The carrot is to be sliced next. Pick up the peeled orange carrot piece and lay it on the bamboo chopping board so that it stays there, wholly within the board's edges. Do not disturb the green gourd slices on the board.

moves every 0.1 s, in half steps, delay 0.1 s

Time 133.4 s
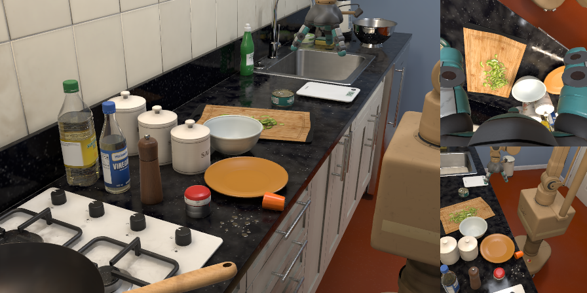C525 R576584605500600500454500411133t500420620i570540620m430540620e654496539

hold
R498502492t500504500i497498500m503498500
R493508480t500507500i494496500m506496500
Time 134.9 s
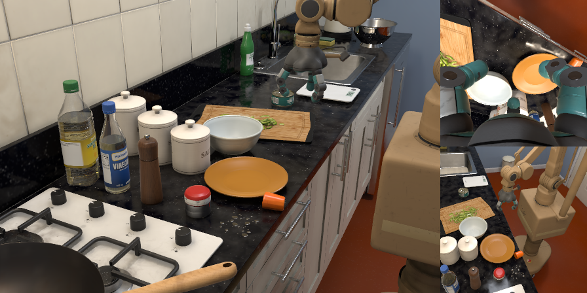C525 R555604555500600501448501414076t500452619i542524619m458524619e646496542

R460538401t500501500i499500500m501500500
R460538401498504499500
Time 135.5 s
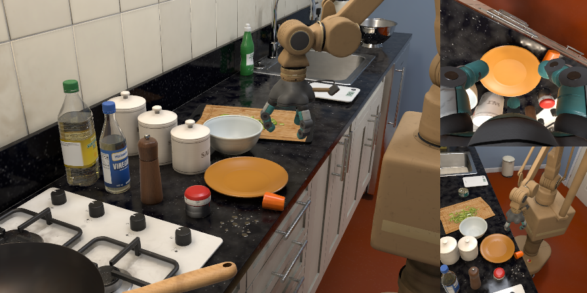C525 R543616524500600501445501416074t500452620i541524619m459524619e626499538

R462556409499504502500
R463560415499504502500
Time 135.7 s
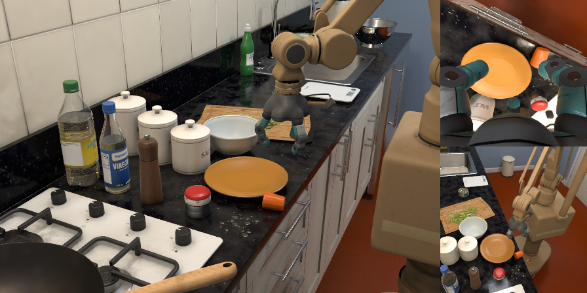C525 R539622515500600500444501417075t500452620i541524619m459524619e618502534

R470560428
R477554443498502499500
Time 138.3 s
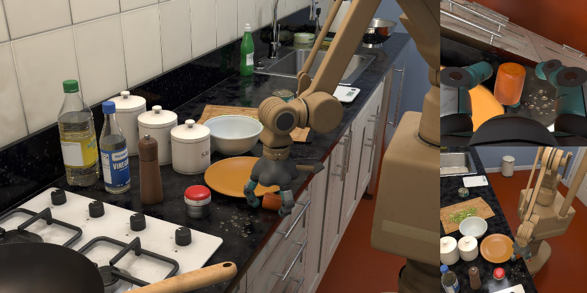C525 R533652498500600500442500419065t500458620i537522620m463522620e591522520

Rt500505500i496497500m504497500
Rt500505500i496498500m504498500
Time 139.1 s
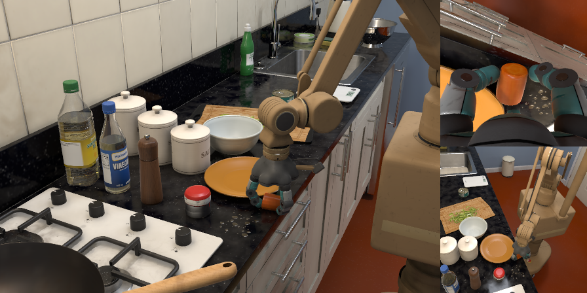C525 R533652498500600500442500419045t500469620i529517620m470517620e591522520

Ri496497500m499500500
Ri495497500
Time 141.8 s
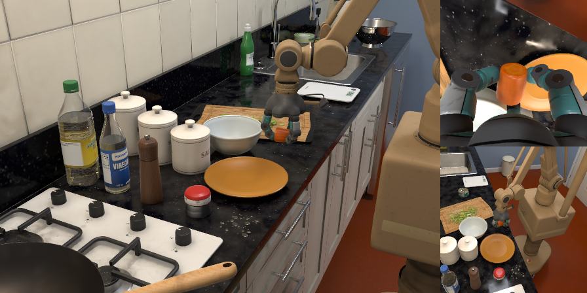C525 R545633558500600499442499418040t500470620i525514619m472516619e611505548

R524498612t500508496m509496495
R525500613m509496496
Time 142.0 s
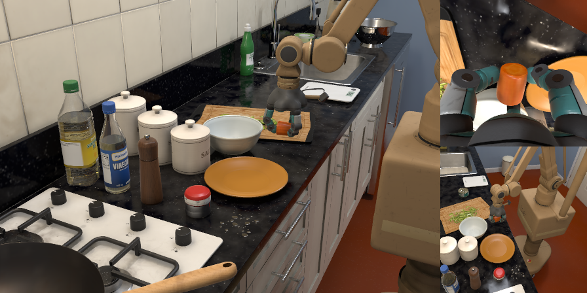C525 R548633572500600499442499418040t500470620i525514619m472516619e612505554

R524502612m509496496
R523504610m509496496
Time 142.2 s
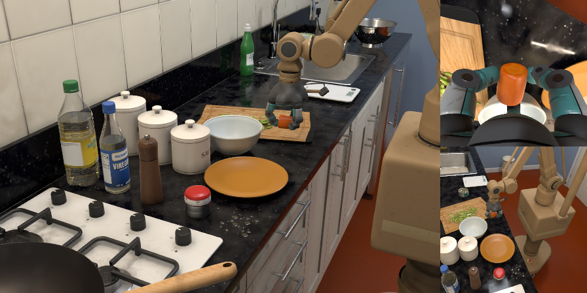C525 R551633584500600499442499418040t500470619i525515619m472516619e613506559

R522510602m509496496
R518526582m509496496
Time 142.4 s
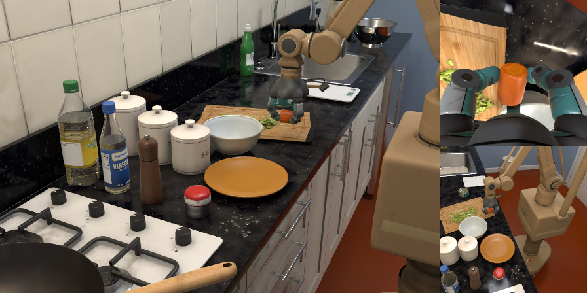C525 R553634594500600499442499418040t500470619i525515619m472516619e613507564

R513540558m509496496
R506540531m510497496
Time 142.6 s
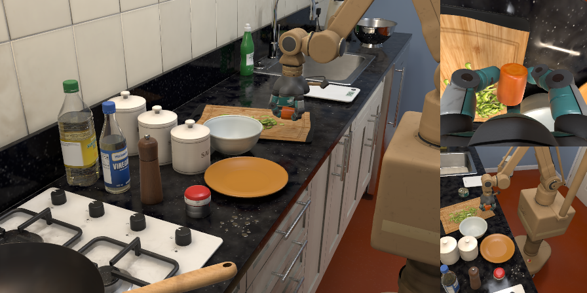C525 R555636601500600499442499419040t500470619i525515619m472516619e612508566

R502528513m510497496
R502514501m510497496
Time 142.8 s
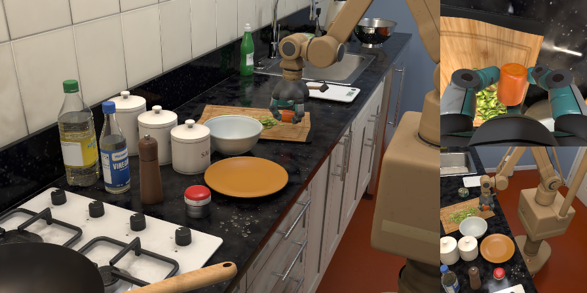C525 R555641605500600499442499418040t500470619i525515619m472516619e608512570

Ri493496497m510497496
Rm510497496
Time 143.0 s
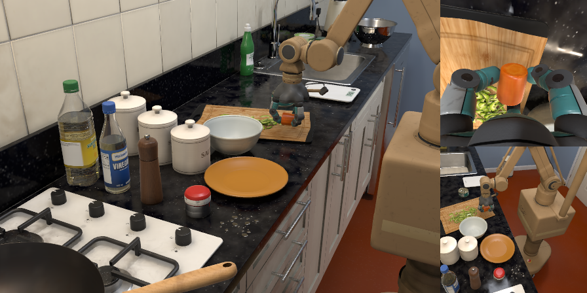C525 R556642605500600500442500418040t500470619i525515619m472516619e608512570

Rm510497496
R500500500m510497495
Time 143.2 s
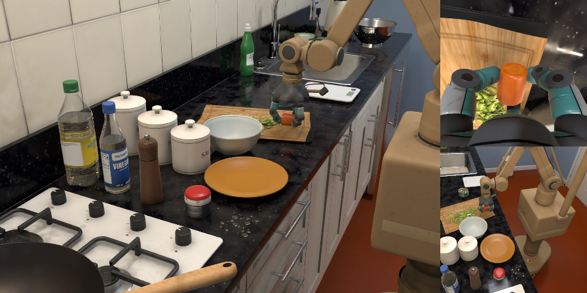C525 R556642605500600500442500419040t500470619i525515619m472516619e608512570

R500508500i493495496m510497495
R497518501m510497495
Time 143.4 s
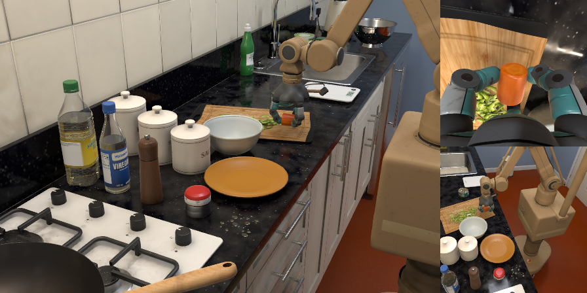C525 R556642605500600500442500419040t500470619i525515619m472516619e607513571

R497524501m510497496
R500526500m510497496
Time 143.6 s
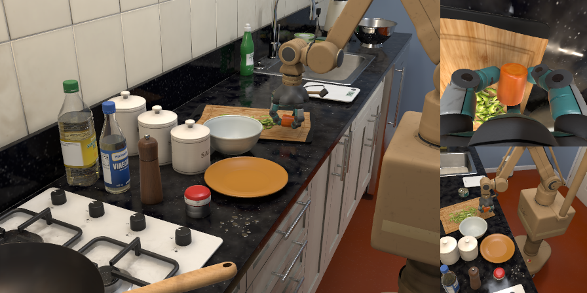C525 R555644605500600500442500419040t500470619i525515619m472516619e606513571

R500522500m510497496
R500516500m510497496
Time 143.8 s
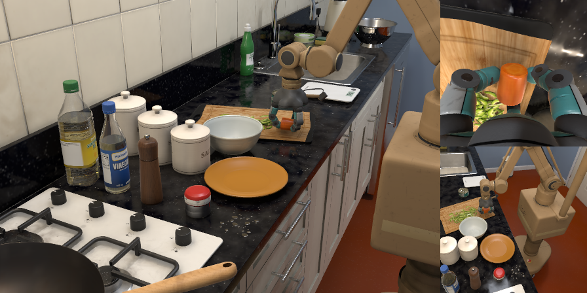C525 R555647605500600500442500419040t500470619i525515619m472516619e604515573

R500512500m510497495
R500508500m510497495
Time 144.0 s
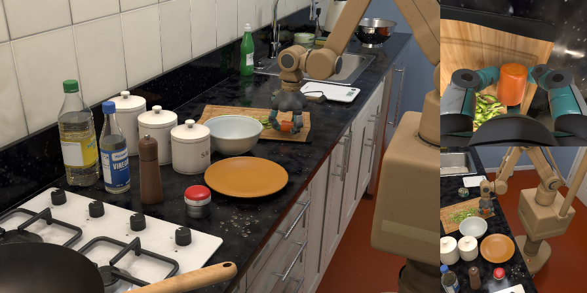C525 R555649605500600500442500419040t500470619i525515619m472516619e603517573

Rm510497496
Ri492495496m509498496
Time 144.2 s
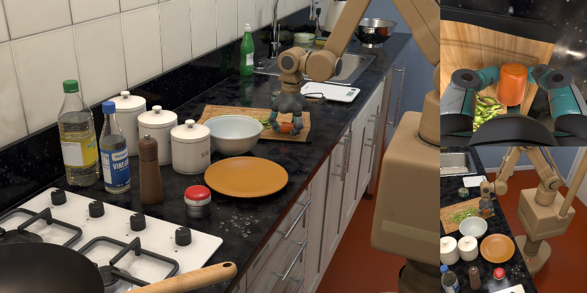C525 R555650605500600500442500419040t500470619i525515619m472516619e602517574

Rm509498496
Rm509498496
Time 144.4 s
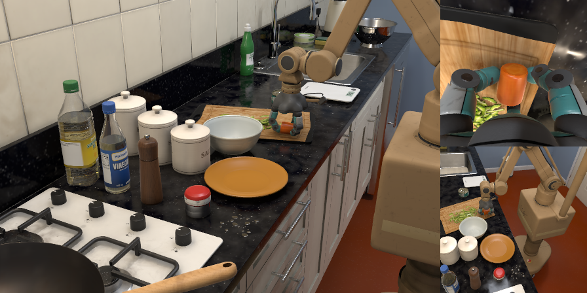C525 R555650605500600500442500419040t500470619i525515619m472516619e602517574

Rt500505497i494496497m507498497
Rt500502499i498499499m503499499
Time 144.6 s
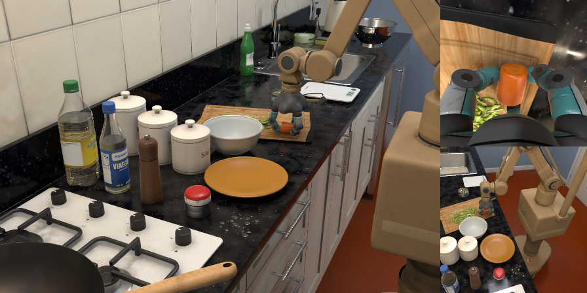C525 R555650605500600500442500419040t500470619i525515619m472516619e602517574

Rt500499500i501500500m500500501
Rm499500500
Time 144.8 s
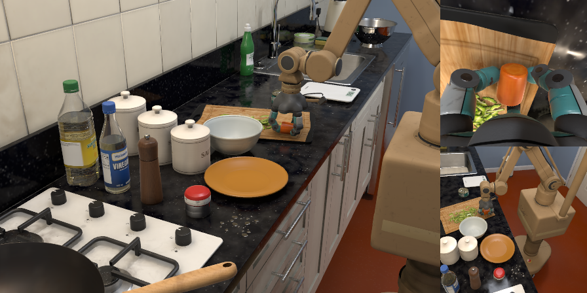C525 R555650605500600500442500419041t500469619i525515619m472516619e602517574

Rt500499500i501500500
Rt500499500m499501500
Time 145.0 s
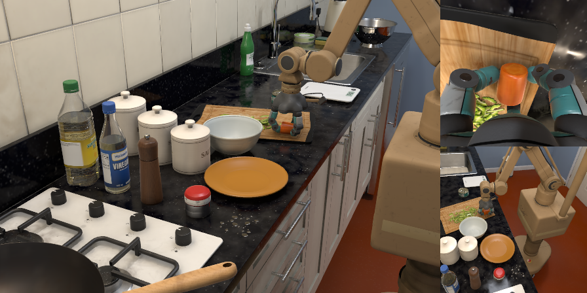C525 R555650605500600500442500419043t500468619i526515619m471517619e602517574

Rt500497500i503501500m497502500
Rt500492500i508505500m493504500
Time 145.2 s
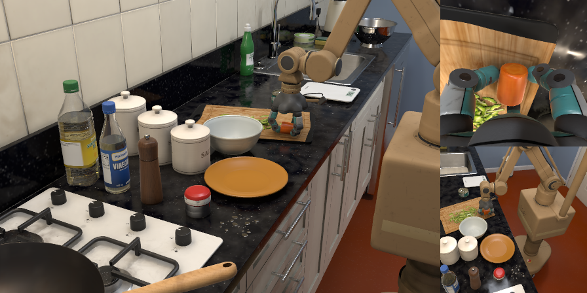C525 R555650605500600500442500419044t500468619i527515619m471517619e602517574

R500500500502500501500t500489500i511506500m491505500
Rt500492500i508505500
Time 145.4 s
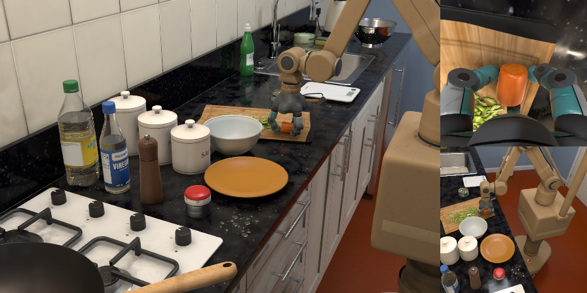C525 R555650605500600500442500419052t500464619i530517619m468519619e602517574

Rm496502500
hold
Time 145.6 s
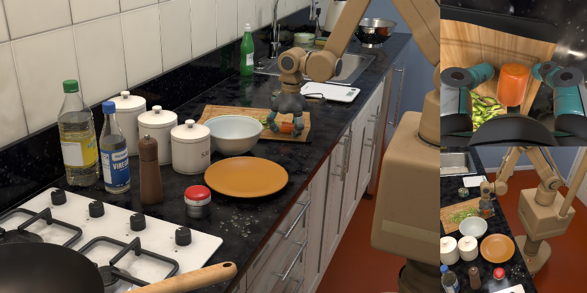C525 R555650605500600501442500419063t500458619i535520619m463521619e602517574

R500496500t500498500i503501500m499501500
R500486500t500495500i505503500m496502500
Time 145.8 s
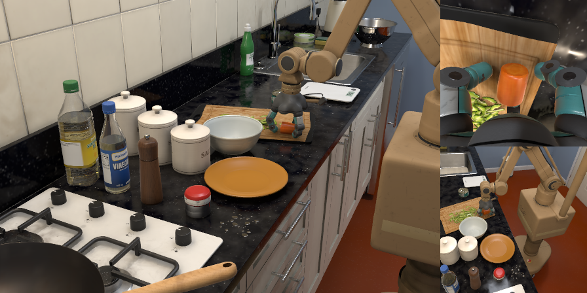C525 R555650605500600501442500419065t500457619i536521619m463522619e602517574

R501470498t500498500i502501500m498501500
R503444499t500496500i504502500m496502500
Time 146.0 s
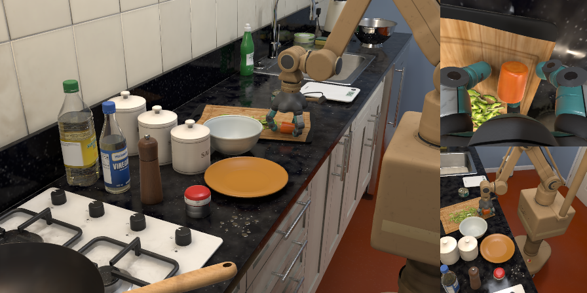C525 R555648605500600501442500419069t500455619i539522619m461522619e603517573

R504420498t500498500i502501500m498501500
R514406492t500495500i505503500m496503500
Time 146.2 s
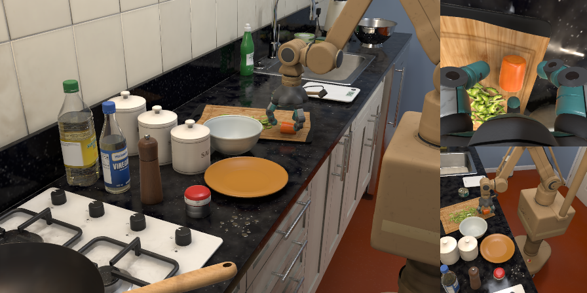C525 R555639605500600500442500419073t500453619i540523619m459523619e610511569

R525406484t500498500i502501500m499501500
R533422478t500496500i504502500m496502500
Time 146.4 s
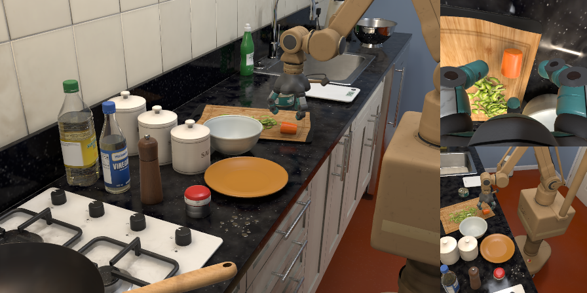C525 R557632604500600500442500419076t500451619i542524619m458524619e613508566

R534442476t500499500i502501500m498501500
R527462481t500495500i504502500m496503500
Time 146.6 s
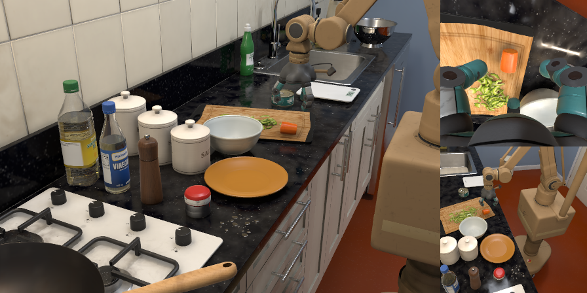C525 R560624602500600501442500419079t500450619i543525619m457525619e621503561

R519476488t500493500i506504500m493504500
R510490494t500490500i509505500m491505500
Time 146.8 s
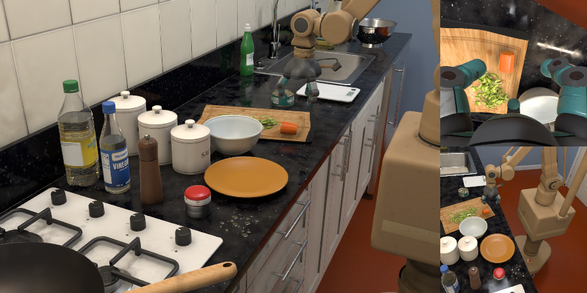C525 R563621600500600501442500419083t500448619i545526619m455526619e627501557

Rt500489500i510506500m490506500
Rt500490500i510506500m491505500
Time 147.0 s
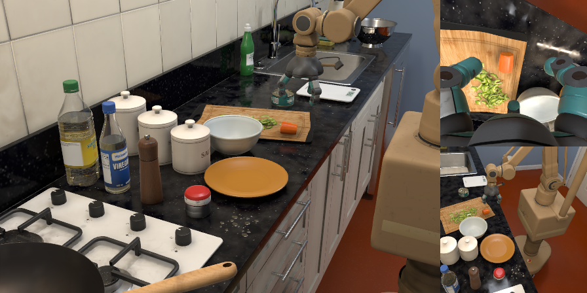C525 R564620599500600501442500419094t500442620i549528620m450529619e628500556

Ri507504500
hold
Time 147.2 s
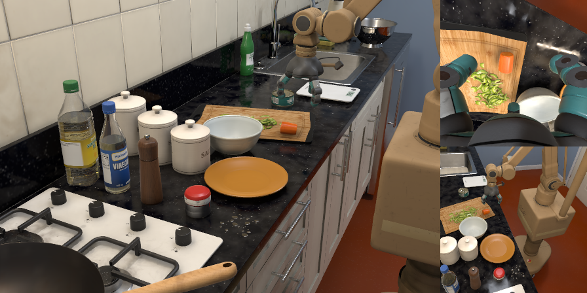C525 R564620599500600501442500419106t500436620i555532620m445532619e628500556

Rm498501500
hold
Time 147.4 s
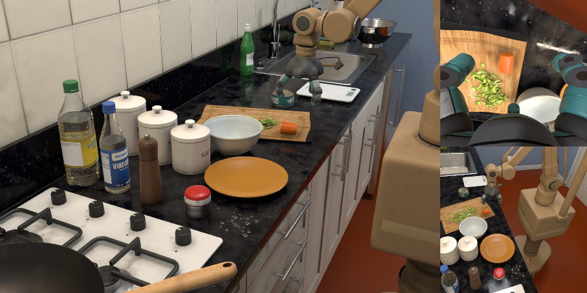C525 R564620599500600501442500419111t500434620i557533620m443533619e628500556

hold
hold
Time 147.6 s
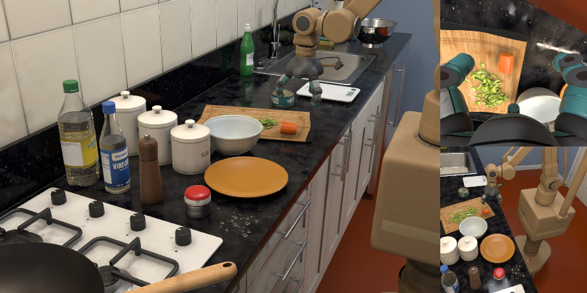C525 R564620599500600501442500419111t500434620i557533620m443533619e628500556

hold
hold
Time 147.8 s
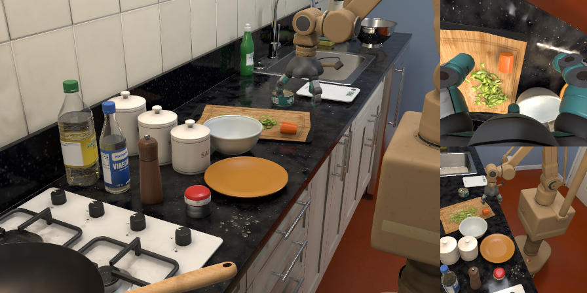C525 R564620599500600501442500419111t500434620i557533620m443533619e628500556

hold
hold
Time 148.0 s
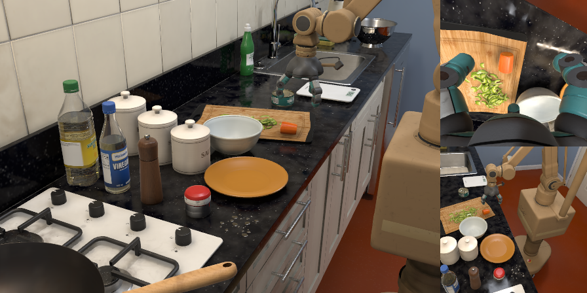C525 R564620599500600501442500419111t500434620i557533620m443533619e628500556

done
